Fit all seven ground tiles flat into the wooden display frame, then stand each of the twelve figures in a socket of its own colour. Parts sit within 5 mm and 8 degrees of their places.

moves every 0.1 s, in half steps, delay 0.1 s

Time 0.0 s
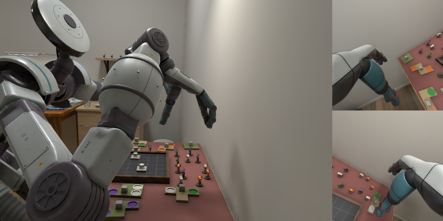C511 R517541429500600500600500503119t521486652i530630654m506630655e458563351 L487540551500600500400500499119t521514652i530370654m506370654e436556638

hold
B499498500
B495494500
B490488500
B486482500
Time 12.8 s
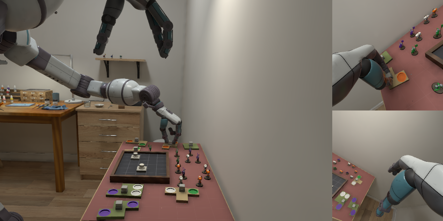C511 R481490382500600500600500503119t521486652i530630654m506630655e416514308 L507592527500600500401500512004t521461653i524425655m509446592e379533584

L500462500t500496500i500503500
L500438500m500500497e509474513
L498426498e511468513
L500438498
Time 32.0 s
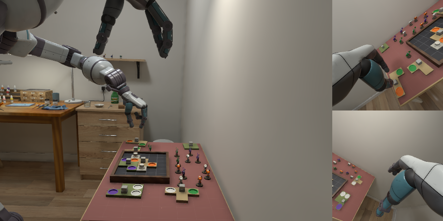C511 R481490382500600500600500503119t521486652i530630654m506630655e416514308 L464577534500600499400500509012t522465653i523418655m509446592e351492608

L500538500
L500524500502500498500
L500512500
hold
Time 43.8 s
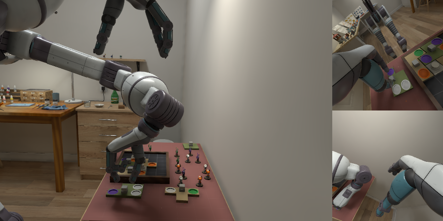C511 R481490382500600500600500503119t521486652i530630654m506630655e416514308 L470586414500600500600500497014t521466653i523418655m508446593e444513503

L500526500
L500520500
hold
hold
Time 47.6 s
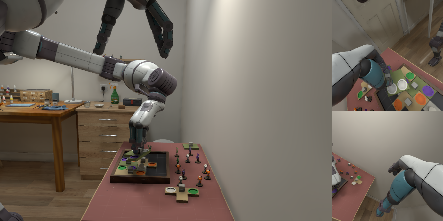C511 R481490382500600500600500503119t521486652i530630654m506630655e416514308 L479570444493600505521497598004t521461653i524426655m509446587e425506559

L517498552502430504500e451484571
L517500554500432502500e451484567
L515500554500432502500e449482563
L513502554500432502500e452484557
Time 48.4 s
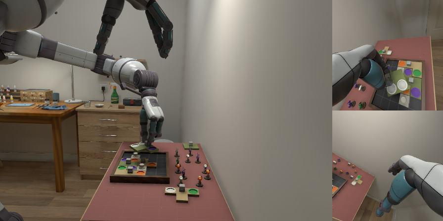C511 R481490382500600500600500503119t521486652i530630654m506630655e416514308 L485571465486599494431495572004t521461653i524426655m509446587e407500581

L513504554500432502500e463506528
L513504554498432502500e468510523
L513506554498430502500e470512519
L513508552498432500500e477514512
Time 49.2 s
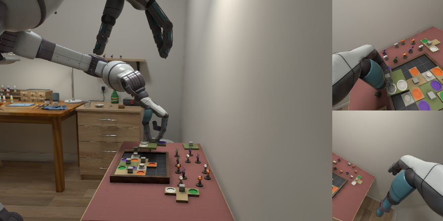C511 R481490382500600500600500503119t521486652i530630654m506630655e416514308 L489576484494598480400493496004t521461653i524426655m509446587e397506587

L500544500
L500530500
L500514500
L500504500
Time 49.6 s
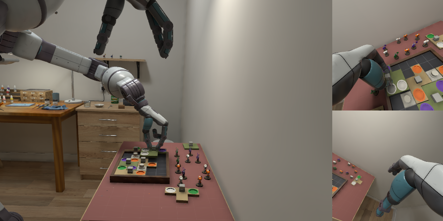C511 R481490382500600500600500503119t521486652i530630654m506630655e416514308 L489584484494598481400493495004t521461653i524426655m509446587e397509585

hold
hold
L498502504492498501500
L495504506484496500500
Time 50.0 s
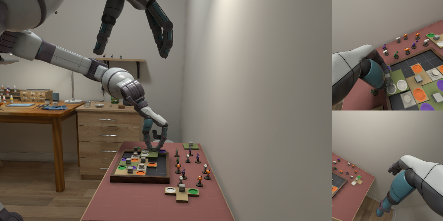C511 R481490382500600500600500503119t521486652i530630654m506630655e416514308 L489584484494598481400493495004t521461653i524426655m509446587e396509586

L497508508
L498510504494500499500
L500512500e500498502
L500514500
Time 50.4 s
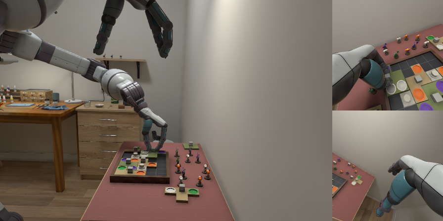C511 R481490382500600500600500503119t521486652i530630654m506630655e416514308 L489586485494596474400493494004t521461653i524426655m509446587e394510587

L500510498
L500510500
hold
Lt502497499i500501500
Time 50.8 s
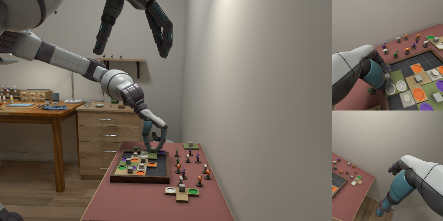C511 R480490382500600500600500503119t521486652i530630654m506630655e416514308 L489586484495596474400493494004t521461653i524427654m509446587e394510587

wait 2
L498502500
L498496498500500500500
L500496496500498500500
L501498494
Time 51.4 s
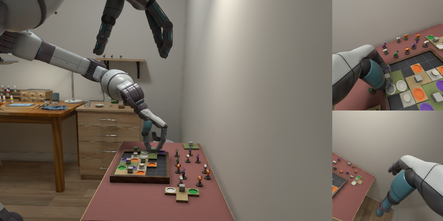C511 R481490382500600500600500503119t521486652i530630654m506630655e416514308 L489586484495596474400493494005t522462653i524427654m509446587e394510587

L500502496500498500500
L500506498
L500508502
L500506504
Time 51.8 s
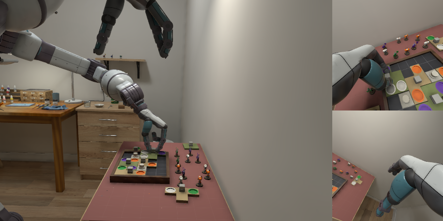C511 R481490382500600500600500503119t521486652i530630654m506630655e416514308 L489587484495596474400493493005t522461653i524426655m509446587e394511587

L500504504
hold
hold
hold
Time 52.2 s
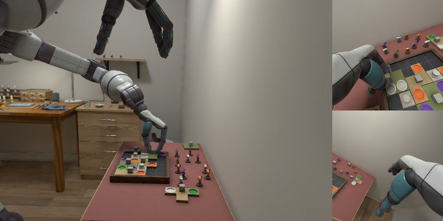C511 R481490382500600500600500503119t521486652i530630654m506630655e416514308 L489587484495596474400493493005t522461653i524426655m509446587e394511587

Lt500498500i500501500
Lt500499500i500500501
Lt500501500i500499500
hold
Lt500502500i500499499
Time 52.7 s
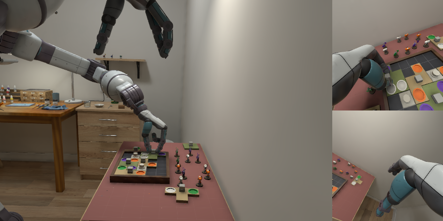C511 R481490382500600500600500503119t521486652i530630654m506630655e416514308 L489587484495596474400493493006t522462653i524426655m509446587e394511587

Li499498500
Lt500504500i499496500
Lt500503500i499494500m500500502
Lt500502500m500500503
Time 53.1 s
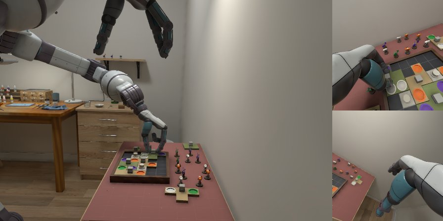C511 R481490382500600500600500503119t521486652i530630654m506630655e416514308 L489587484495596474400493493011t522465653i523422655m509446587e394511587

hold
Lm500500503
Li500499500m500500503
L500498500
hold
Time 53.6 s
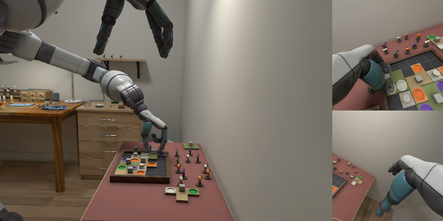C511 R481490382500600500600500503119t521486652i530630654m506630655e416514308 L489587484495596474400493493013t522466653i523419655m509446592e394511587

L500482500
L500458500
L500442500
L500444500e501472510
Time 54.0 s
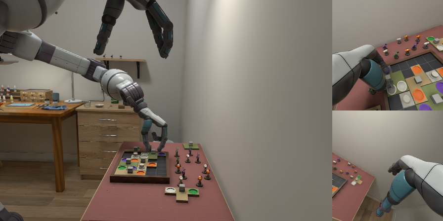C511 R481490382500600500600500503119t521486652i530630654m506630655e416514308 L489582484496596474400493493013t522466653i523418655m509446592e394508588

L489454509502502498500e495472512
L472460521508502497500
L454468536516502498500
L441476544520504496500
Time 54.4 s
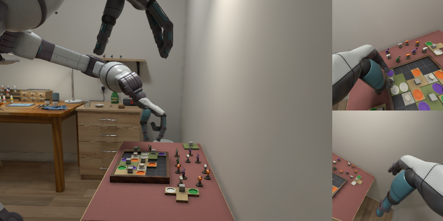C511 R481490382500600500600500503119t521486652i530630654m506630655e416514308 L485573487497597477400495494013t522466653i523418655m509446592e390503592

L435490548522504496500
L433502550524504496500
L441516544522504498500
L454530536516504498500e470492517
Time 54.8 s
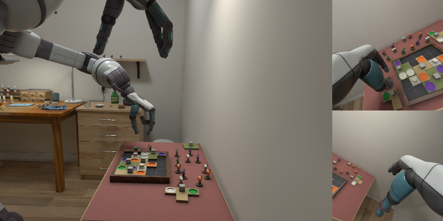C511 R481490382500600500600500503119t521486652i530630654m506630655e416514308 L472571498500600493400500496013t522466653i523418655m509446592e381500598

L472544523510502499500
L489546511
L498542502
L500530500
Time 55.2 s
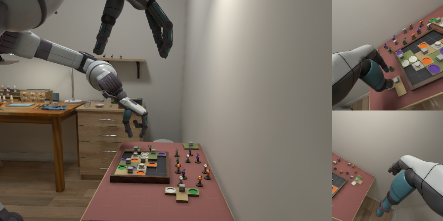C511 R481490382500600500600500503119t521486652i530630654m506630655e416514308 L467579502501600499400501497013t522466653i523418655m509446592e379501598

L500518500
hold
L500502500
hold
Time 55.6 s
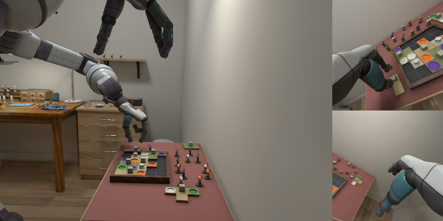C511 R481490382500600500600500503119t521486652i530630654m506630655e416514308 L467582502501600499400501497013t522466653i523418655m509446592e379502598

hold
L502514498502502500500
L504528498502504500500
L502536498
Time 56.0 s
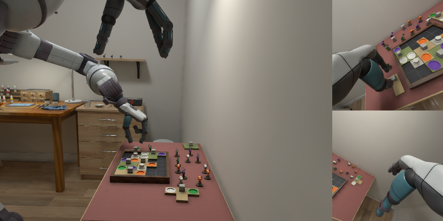C511 R481490382500600500600500503119t521486652i530630654m506630655e416514308 L467585502500600500400500498013t522466653i523418655m509446592e379504597

L502532500
L500528500
L500520500500500500500
hold
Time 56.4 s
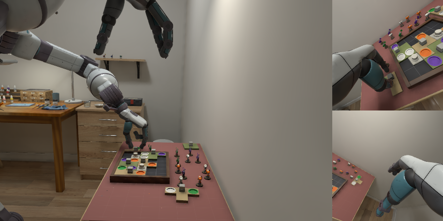C511 R481490382500600500600500503119t521486652i530630654m506630655e416514308 L468591502500600500400500499013t522466653i523418655m509446592e380506597

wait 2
Lt500496500i500503500
Lt500495500i501504500
Li500504500
Lt499496500i500504500
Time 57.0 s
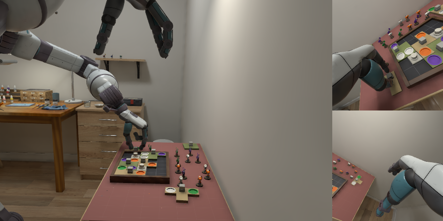C511 R481490382500600500600500503119t521486652i530630654m506630655e416514308 L468591502500600500400500499008t522462653i524421655m509446592e380506597

Lt499496500i500504500
Lt500496500i501504500
Lt500501500i500502500
Lt500498499i500502499m500500499
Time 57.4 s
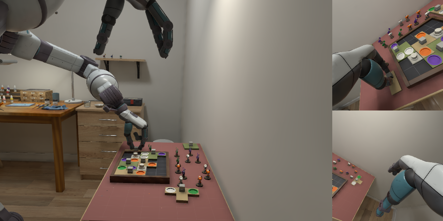C511 R481490382500600500600500503119t521486652i530630654m506630655e416514308 L468591502500600500400500499004t521459654i524424655m509446592e380506597

L500492500m500500497e504490500
L500476500t500495499i500503499m500500496
L500450500m500500496
L498430498
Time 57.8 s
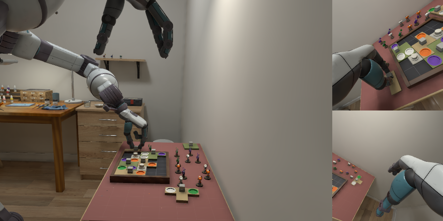C511 R481490382500600500600500503119t521486652i530630654m506630655e416514308 L468588502500600500400500499003t521459653i524424655m509446589e379504597

L500428498t501497499m500500498
L500448500
L500472500
hold
